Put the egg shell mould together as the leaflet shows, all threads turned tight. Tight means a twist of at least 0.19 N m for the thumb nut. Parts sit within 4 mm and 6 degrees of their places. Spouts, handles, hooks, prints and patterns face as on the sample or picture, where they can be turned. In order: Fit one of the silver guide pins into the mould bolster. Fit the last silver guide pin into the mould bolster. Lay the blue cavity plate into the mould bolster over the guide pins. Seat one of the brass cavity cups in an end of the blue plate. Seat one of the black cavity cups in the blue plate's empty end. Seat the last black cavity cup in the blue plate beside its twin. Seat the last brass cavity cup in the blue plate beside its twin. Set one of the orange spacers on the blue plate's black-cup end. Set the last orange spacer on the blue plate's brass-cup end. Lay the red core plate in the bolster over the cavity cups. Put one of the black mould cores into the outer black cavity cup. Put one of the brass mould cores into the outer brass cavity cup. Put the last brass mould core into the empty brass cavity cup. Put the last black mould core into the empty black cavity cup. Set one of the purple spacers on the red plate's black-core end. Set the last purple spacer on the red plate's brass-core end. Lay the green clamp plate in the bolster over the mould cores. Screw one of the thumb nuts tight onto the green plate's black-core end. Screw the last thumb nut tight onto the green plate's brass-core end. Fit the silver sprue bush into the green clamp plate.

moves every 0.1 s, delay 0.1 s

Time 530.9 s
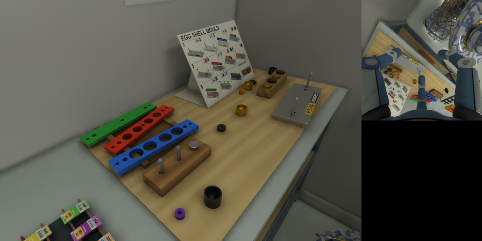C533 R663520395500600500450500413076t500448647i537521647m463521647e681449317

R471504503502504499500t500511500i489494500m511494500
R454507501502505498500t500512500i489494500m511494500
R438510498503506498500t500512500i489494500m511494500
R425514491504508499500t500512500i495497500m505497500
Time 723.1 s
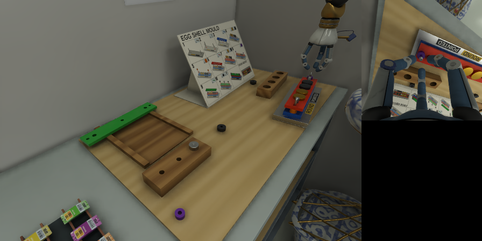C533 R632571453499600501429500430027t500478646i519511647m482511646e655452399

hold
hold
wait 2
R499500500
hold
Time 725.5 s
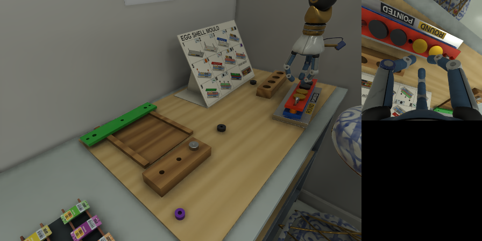C533 R597571417499600500429500430027t500478646i519511647m482511646e618452361

B500554500
B500554500
B500554500
B500553500
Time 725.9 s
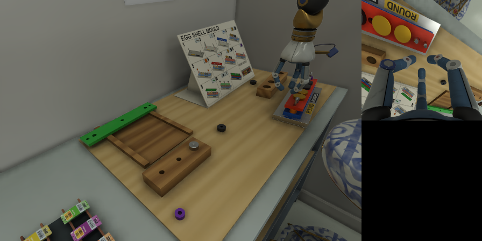C533 R582571402499600500429500430027t500478646i519511647m482511646e605452348

B500552500
B500549500
B500547500
B500545500
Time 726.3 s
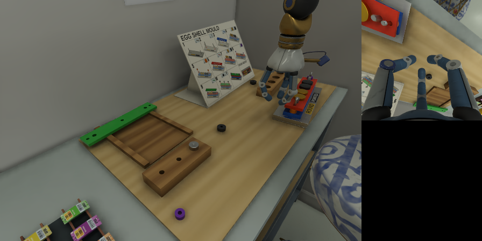C533 R564571383499600500429500430027t500478646i519511647m482511646e585452328

B500542500
B500538500
B500534500
B500530500
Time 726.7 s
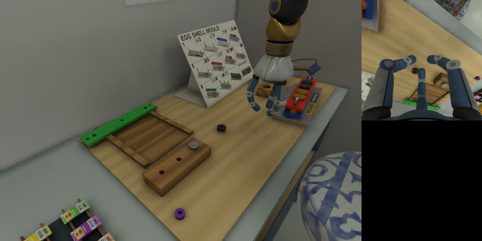C533 R551571370499600500429500430027t500478646i519511647m482511646e573452315

B500526500
B500522500
B500517500
B500512500
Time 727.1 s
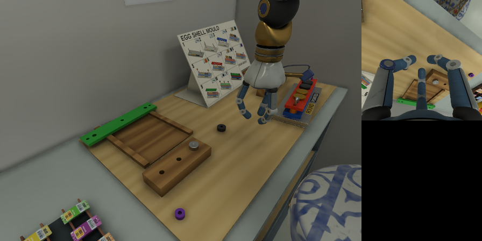C533 R544571362499600500429500430027t500478646i519511647m482511646e566452308

B500507500
hold
hold
R497501497500502500500t500499500i502501500m498501500
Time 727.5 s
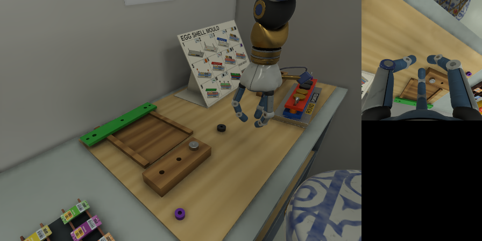C533 R542571361499600500429500430027t500478646i519511647m482511646e565452307

R493502493500504500500t500496500i504502500m496502500
R487504487500507500500
R481506481500510500500
R474508475500513500500
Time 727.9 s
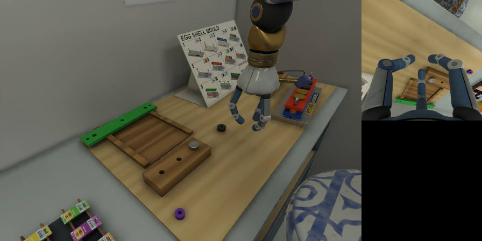C533 R539572358499600501425500434034t500475646i521512647m479512646e564452306

R469510471500515500500
R467511468500517500500
R467511467499518501500
R467510468499517501500
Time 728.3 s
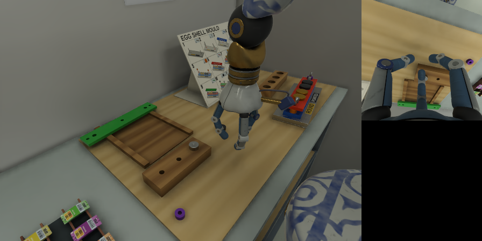C533 R525577345500600501412501453036t500474646i522513647m478513646e558453303

R467510468500517501500
R467510468500517501500
R467510468499517500500
R468511468499518500500
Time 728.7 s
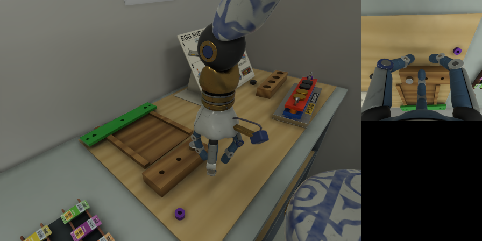C533 R508582329500600501402500481036t500474646i522513647m478513646e546456297

R469510470500517501500e478510482
R473508474500514501500
R478507478499511501500
R485505485499508501500
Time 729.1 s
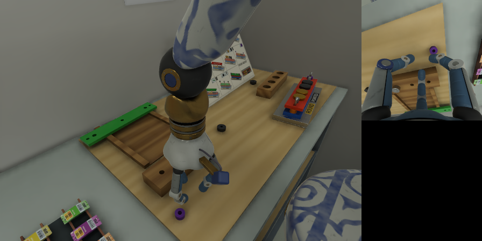C533 R495586317500600501400500505036t500474646i522513647m478513646e538461290

R491503492500505501500
hold
hold
R500499500
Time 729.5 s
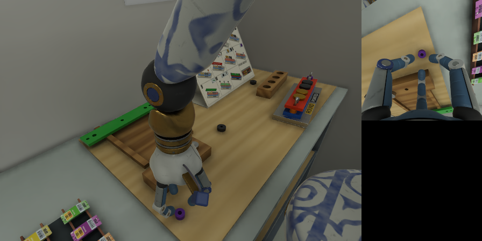C533 R492587314499600500401499511036t500474646i522513647m478513646e536461288

hold
hold
hold
R501503500
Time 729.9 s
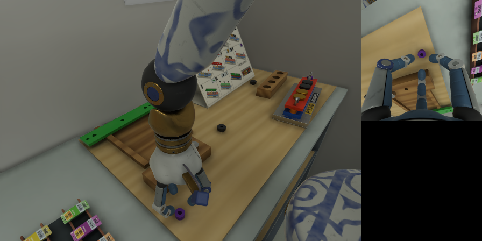C533 R491587314499600500401499511036t500474646i522513647m478513646e536461288

R500507500
R500513500
R500517500
R500517499
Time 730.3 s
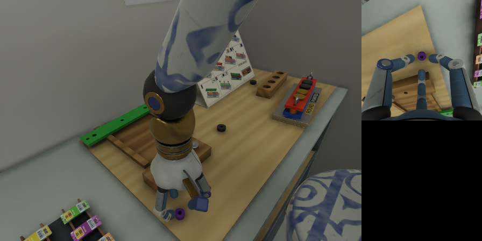C533 R492592313499600500401499511036t500474646i522513647m478513646e534463289

R500514500
R500510500
R500507500
hold
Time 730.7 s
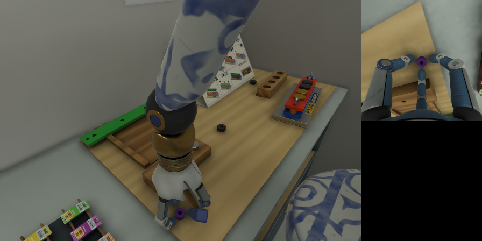C533 R491598313499600500401499511036t500474646i522513647m478513646e529467291

hold
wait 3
Rt500505500i496498500m504498500
hold
Ri496498500
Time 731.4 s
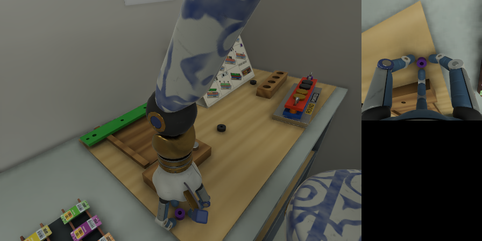C533 R491598313499600500401499511030t500477646i520512647m480511646e529467291

Rt500505500i496498500m504498500
Ri496498500
Rt500504500i496498500m504498500
Rt500505500i496497500m504498500
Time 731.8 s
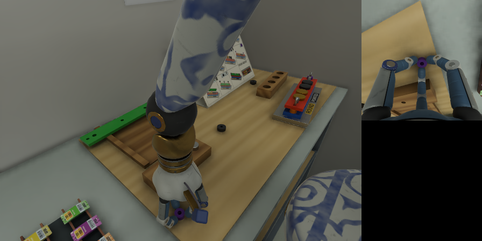C533 R491598313499600500401499511021t500482646i516509647m484509646e529467291

Ri496497500m504498500
Rt500501499i497498499m502499499
Rt500504497i493496496m506496496
R500501500500500499500t500506497i491495495m508495496
Ri492496496
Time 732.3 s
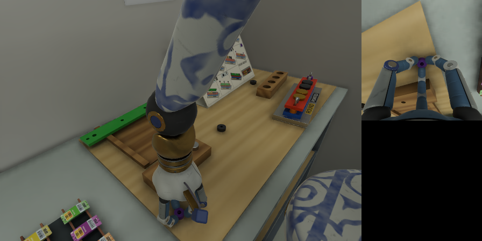C533 R491598313499600500401499511018t500483646i515508646m485508646e529467291

R501497500
R501493501
R506489506
R515486513
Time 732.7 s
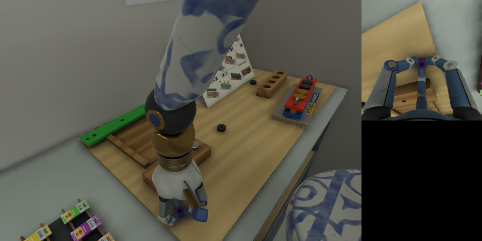C533 R492596314500600500401500511017t500484646i514509646m485508646e530466291

R525486522
R532488529
R536489533500501500500
R538490534e521490515
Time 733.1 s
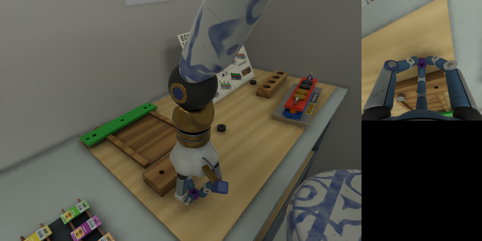C533 R504590324499600500401499511017t500484646i514509646m485508646e541459297

R539491534e519492513
R538492534
R538491534
R539491534
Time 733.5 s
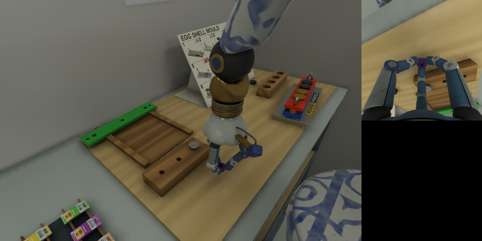C533 R519587337499600500401499512017t500484646i514509646m485508646e548456302

R539491535
R538491535
R538491535
R538492534
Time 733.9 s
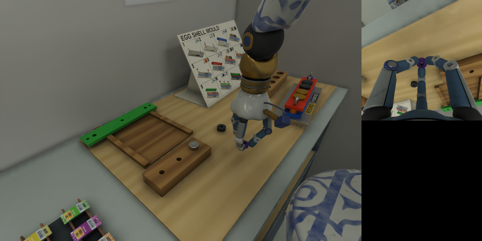C533 R537583353499600500401499512017t500484646i514509646m485508646e557455309

R538492534i494495497m508496496
R538491534
R539491534e507504514
R538491534e505505516
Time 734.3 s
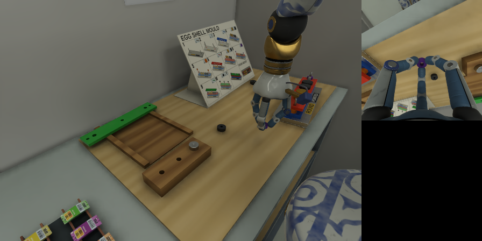C533 R557578369499600500401499512017t500484646i515508646m486508646e563455316

R538491535
R538492534
R538492534
R538491534
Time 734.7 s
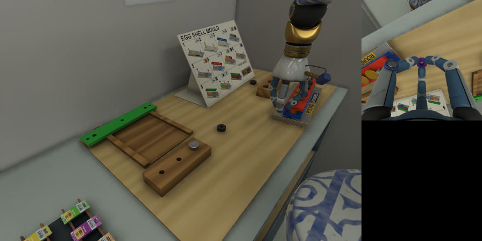C533 R572575383499600500401499512017t500484646i515508646m486508646e566457323

R535492531
R529493525501501500500t500506497i492497496m507496496
R521495519
R514497512
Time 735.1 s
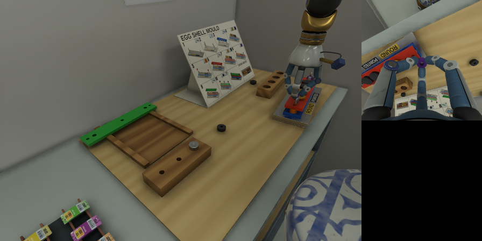C533 R589571397499600500401499513017t500484646i515508646m486508646e572462333

R507498507
hold
R500500500
hold
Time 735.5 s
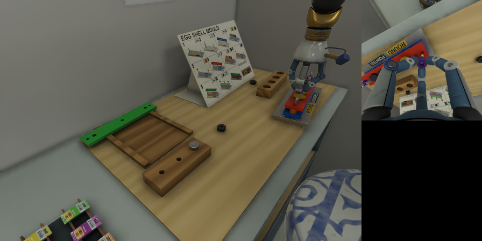C533 R592570400499600501401499513017t500484646i514509646m485508646e572463334

hold
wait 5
R499499499i493495497
hold
hold
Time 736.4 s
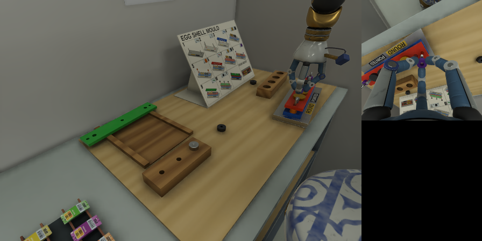C533 R591570399500600501401499513017t500484646i515509646m485508646e572463334

hold
R500504500499500500500
R500509499
R500511500
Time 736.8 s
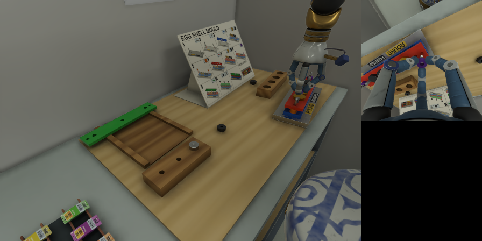C533 R591571399500600500401500513017t500484646i515508647m486509646e572463335

R500511500
R500510500
R500507500e496504503
R500503499
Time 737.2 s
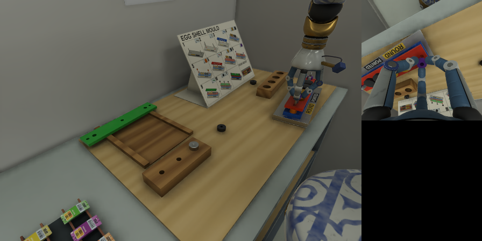C533 R591576399499600500401500512017t500484646i515508647m486509646e571465337

R500501499
hold
hold
hold
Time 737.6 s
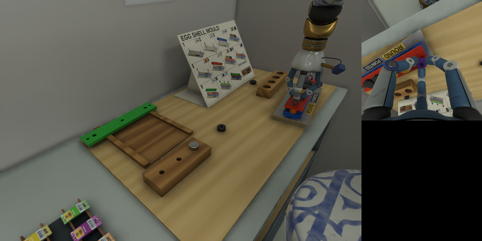C533 R591577399500600500401500513017t500484646i514508647m485508646e571465337

R500502500
R500506500
R500510500
R500513500
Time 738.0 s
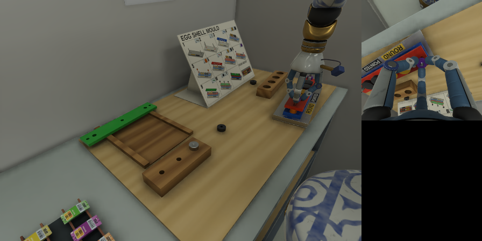C533 R591579399500600500401500513017t500484646i514508647m485508646e571466338

R500510500i493496496m507496497
R500506499
R500503499
hold
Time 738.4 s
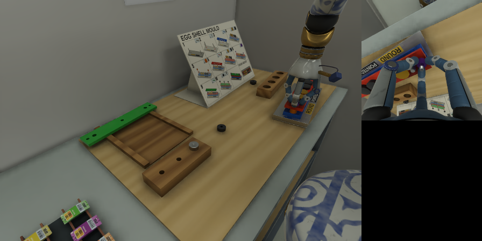C533 R591582399500600500401500512017t500484646i514508646m485508646e571468340

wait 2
Rt500503499i497498499m504498499
Rt500499500i500500501m501500500
Ri501500500m499500500
Rt500498500i501501500m499501500
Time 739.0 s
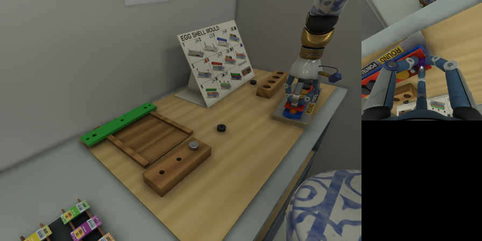C533 R591583399500600500401500513019t500483646i515509647m484509646e571468340

Ri502501499m498501499
Rt500498500
Ri502501500m498501500
Rt500498500m500501500
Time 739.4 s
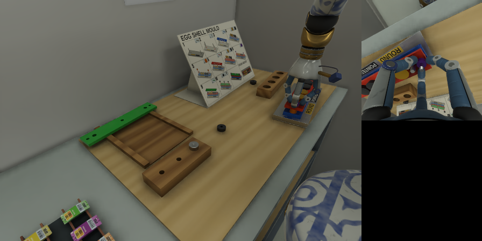C533 R591583399500600500401500512023t500481646i516510646m482510646e571468340

R501497500
R501492500
R499484500i501500500m499500500
R496475500t500499500
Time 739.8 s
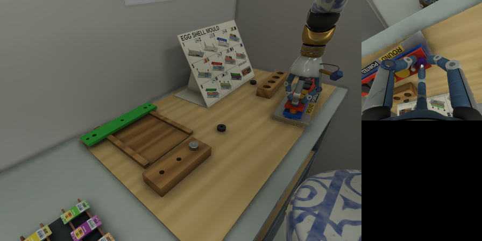C533 R591579399500600500401500513025t500479646i517510646m482510646e571466338

R484476501501502501500i501501500m499500501
R465485502502504502500
R452493501502505503500
R448499501502506504500i501500500
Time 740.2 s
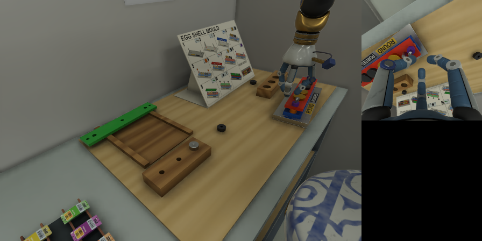C533 R577571400497600503402497518027t500478646i518511646m481511647e567463333

R447503501502506504500
R446504502502506504500
R446503501502506504500
R447503501503506504500e479504496
